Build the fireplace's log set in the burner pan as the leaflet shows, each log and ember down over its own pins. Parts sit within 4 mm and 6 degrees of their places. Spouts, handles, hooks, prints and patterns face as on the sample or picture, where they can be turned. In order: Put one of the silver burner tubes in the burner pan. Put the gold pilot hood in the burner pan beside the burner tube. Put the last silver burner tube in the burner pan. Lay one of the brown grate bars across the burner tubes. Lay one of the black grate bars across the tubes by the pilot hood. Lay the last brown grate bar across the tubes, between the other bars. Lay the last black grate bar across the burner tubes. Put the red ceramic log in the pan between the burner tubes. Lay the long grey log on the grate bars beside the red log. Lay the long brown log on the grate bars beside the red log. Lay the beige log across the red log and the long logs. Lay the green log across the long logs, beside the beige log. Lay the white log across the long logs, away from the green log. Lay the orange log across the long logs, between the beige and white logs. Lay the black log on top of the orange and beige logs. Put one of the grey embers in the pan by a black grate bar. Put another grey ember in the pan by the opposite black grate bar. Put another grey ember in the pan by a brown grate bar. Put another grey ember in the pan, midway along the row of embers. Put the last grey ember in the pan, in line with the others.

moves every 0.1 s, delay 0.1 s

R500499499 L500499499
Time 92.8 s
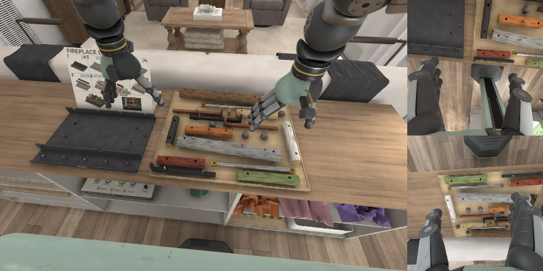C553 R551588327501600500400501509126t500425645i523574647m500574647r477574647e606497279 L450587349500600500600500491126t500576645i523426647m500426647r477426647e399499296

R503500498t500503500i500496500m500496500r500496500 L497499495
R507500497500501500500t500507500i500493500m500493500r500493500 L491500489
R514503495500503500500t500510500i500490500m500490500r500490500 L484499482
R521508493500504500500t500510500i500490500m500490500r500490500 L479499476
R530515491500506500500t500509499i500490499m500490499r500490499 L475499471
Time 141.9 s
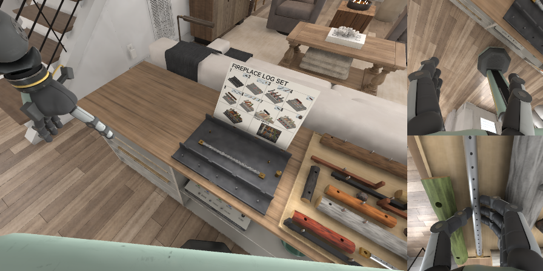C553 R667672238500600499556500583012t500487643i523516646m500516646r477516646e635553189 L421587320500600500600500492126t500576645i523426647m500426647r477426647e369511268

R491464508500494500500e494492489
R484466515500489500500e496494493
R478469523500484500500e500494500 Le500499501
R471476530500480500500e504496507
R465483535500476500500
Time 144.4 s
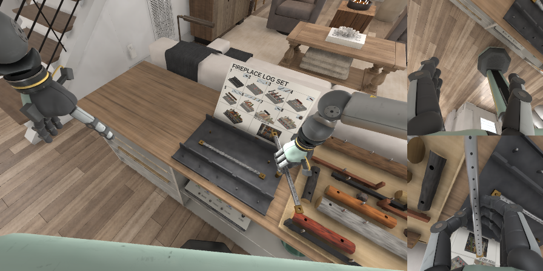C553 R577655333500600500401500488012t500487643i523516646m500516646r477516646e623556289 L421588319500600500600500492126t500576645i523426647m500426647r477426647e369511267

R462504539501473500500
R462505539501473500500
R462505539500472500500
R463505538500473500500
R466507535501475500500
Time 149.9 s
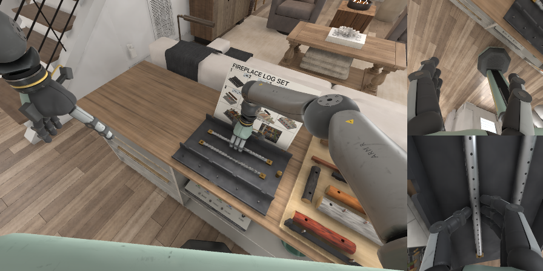C553 R543678369494599489444488418019t500483643i523520646m500520647r477520646e569571315 L422588319500600500600500492126t500576645i523426647m500426647r477426647e370511267

Ri500502500m500502500
Rt500496501i500499500r500500499
R501497499r500499500
R501494499
R502488498t500497501i500501500r500500501
R504482497r500501500
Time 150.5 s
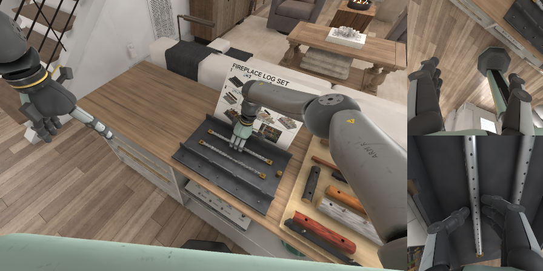C553 R543676369494599489444488418024t500479644i523520646m500521647r477520647e571569315 L422588319500600500600500492126t500576645i523426647m500426647r477426647e370511267

R511477494e519482500
R519477489
R529479484t500499500
R538485479
R544489476m500501500
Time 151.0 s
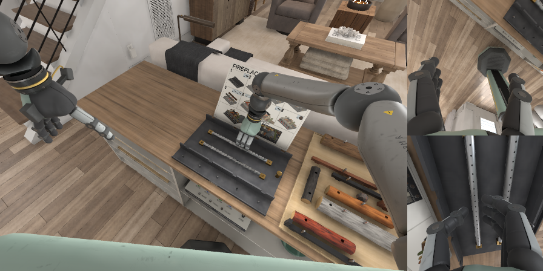C553 R553666364494599490444488418025t500478645i523521646m500521647r477521646e590560311 L422588319500600500600500492126t500576645i523426647m500426647r477426647e370511267

R548492475
R550494474
R550495473
R550495474
R550495475e532490473
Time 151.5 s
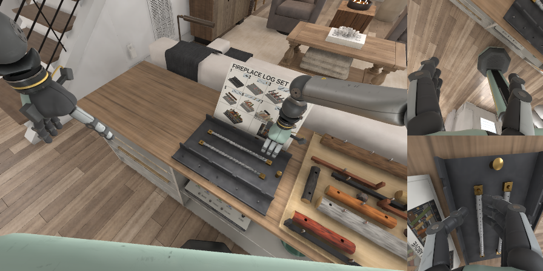C553 R581662350494599490444488418026t500478645i523521646m500521647r477521646e614556298 L421588319500600500600500492126t500576645i523426647m500426647r477426647e369511267

R552496477
R552497481
R553499484
R554499488
R554499490
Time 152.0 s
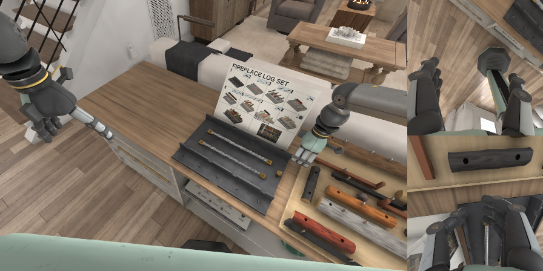C553 R607661341494599489444488418026t500478645i523521646m500521647r477521646e628553284 L421588319500600500600500492126t500576645i523426647m500426647r477426647e369511267

R555499491
R556499491
R555498491
R552500491e499500499
R547502493
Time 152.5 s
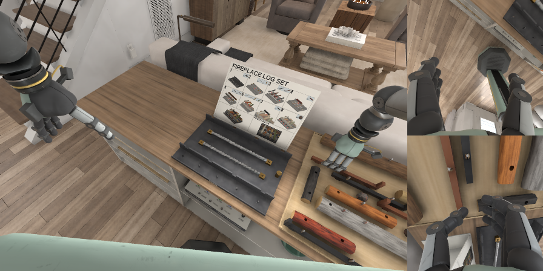C553 R637661336493599489444487418026t500478645i523521646m500521647r477521646e631554279 L421588319500600500600500492126t500576645i523426647m500426647r477426647e369511267

R539503495
R530505494
R519505496
R510504498
R504502499
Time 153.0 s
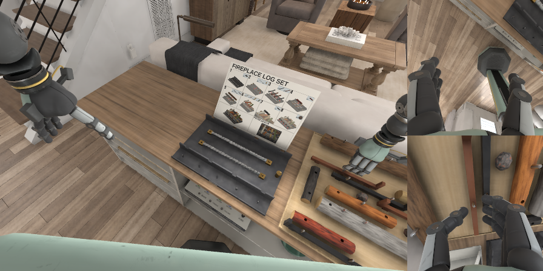C553 R654664334493599489445487418026t500478645i523521646m500521647r477521646e629557282 L421588319500600500600500492126t500576645i523426647m500426647r477426647e369511267

hold
hold
hold
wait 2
R498499499
hold
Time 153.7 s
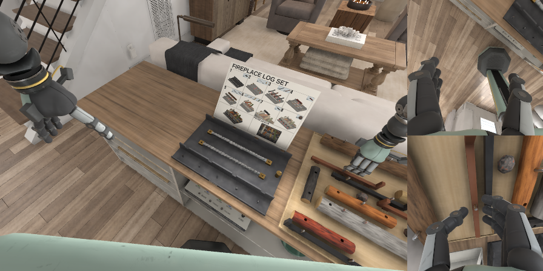C553 R655664334494599489444487418026t500478645i523521646m500521647r477521646e629557282 L421588319500600500600500492126t500576645i523426647m500426647r477426647e369511267

hold
hold
R499505499
R499511500500499500500t500504499i500498500m500497500r500498500
R499518500t500501500i500499500m500499500r500499500
R499520500t500503500i500499500m500498500r500499500
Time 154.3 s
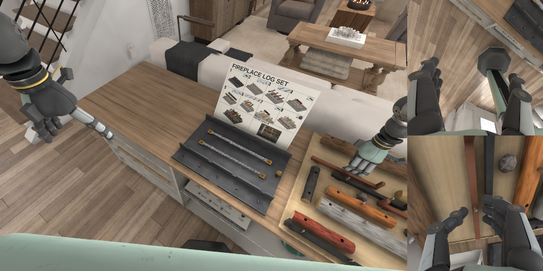C553 R654668334494599489445487417024t500479644i523520646m500520647r477520646e627561284 L421588319500600500600500492126t500576645i523426647m500426647r477426647e369511267

R499516498501500500500t500509498i500495499m500495499r500495499
R499509498t500500501i500500501m500499500r500499500
Rt500505498i500497499m500496499r500497499
Rt500496501i500501500m500501500r500501500
R499499499t500497501m500502501r500501501
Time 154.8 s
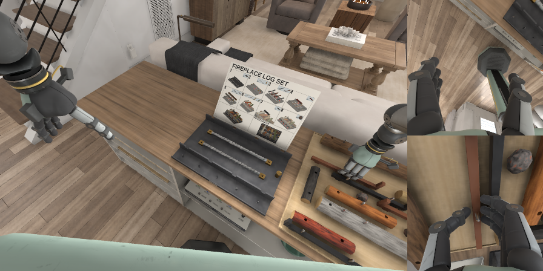C553 R654674334494599490445488417016t500483644i523517646m500517646r477517646e626564285 L421588319500600500600500492126t500576645i523426647m500426647r477426647e369511267

Ri500501501
Rt500496501i500503501m500504501r500503501
R499499498t500494500i500505500m500508500r500505500
R498499497m500508500
R497499496m500508500
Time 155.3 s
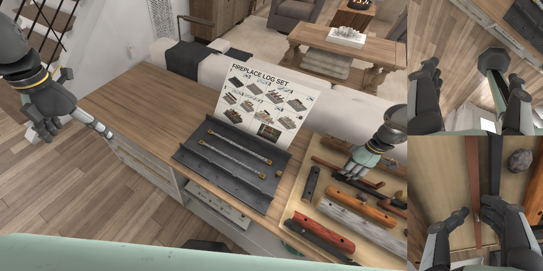C553 R654674334494599490445488417026t500477645i523521647m500521647r477521647e626564284 L421588319500600500600500492126t500576645i523426647m500426647r477426647e369511267

R498499496
hold
R499499498i500502501
Rm500501500
Rm500501500
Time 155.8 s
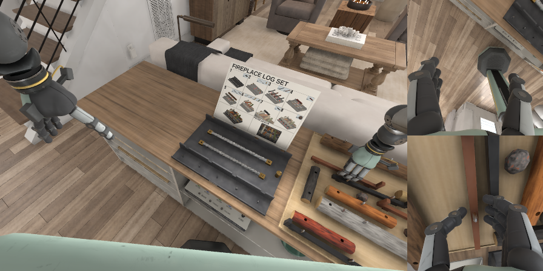C553 R654674333494599490445488417034t500475645i523523647m500527647r477523647e627563283 L421588319500600500600500492126t500576645i523426647m500426647r477426647e369511267

Rm500499500
hold
Rt500501500i500499500m500499500r500499500
R499500500t500504500i500495500m500496500r500495500
R500503500m500495500
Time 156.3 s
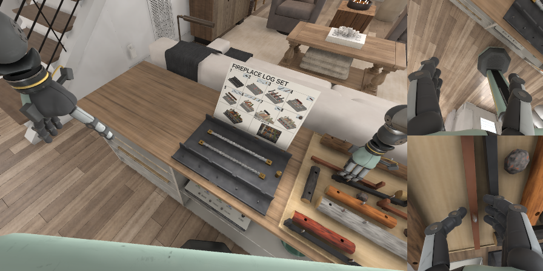C553 R654674333494599490445488417032t500476645i523522647m500526647r477522647e627563283 L421588319500600500600500492126t500576645i523426647m500426647r477426647e369511267

R500505500t500504500m500495500
R500505500m500495500
R500503500t500503499i500498499m500499499r500498499
R500501499t500507498i500496499m500497499r500496499
R500500499t500500501i500501500m500499500r500501500
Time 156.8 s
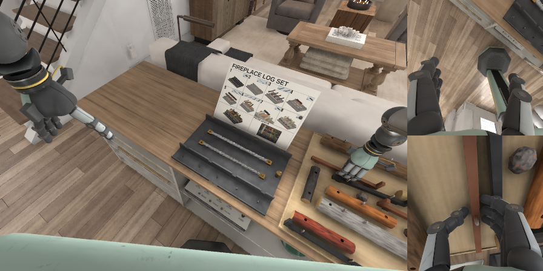C553 R654677333493599490445488417022t500480644i523518646m500520646r477518646e625566285 L421588319500600500600500492126t500576645i523426647m500426647r477426647e369511267

Rt500499501r500501501
hold
Rr500501500
Rt500501500i500500501r500498500
Rt500504500i500496500m500496500r500495500
Rt500505500i500495500r500495500
Rt500505500i500495500m500496500r500494500
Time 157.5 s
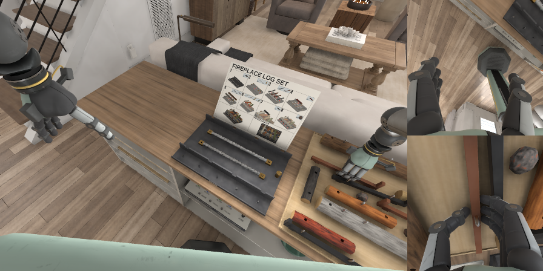C553 R654677334494599490445488417016t500483645i523516647m500517646r477516647e625566285 L421588319500600500600500492126t500576645i523426647m500426647r477426647e369511267

Rt500505500i500500499m500495500r500499500
Rt500499500i500500499
Rt500504499i500496499m500499500r500496499
Rt500515493i500489497m500493497r500489496
Rt500526486i500484494m500487494r500484493
Rt500530482i500483493m500484493r500482492
Rt500529483
